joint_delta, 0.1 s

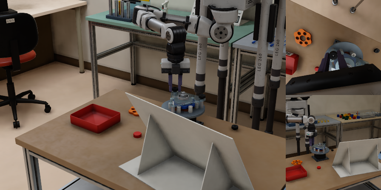R joints 68 98 -83 128 -79 90 27, 612 -23 917, 0 0 -100, -54 84 0, 24. Torso joints 598. Base. Camera 2001 778 1591, -75 -52 -40, -56 83 -1

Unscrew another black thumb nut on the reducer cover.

R501477514501493522182476 B500500500
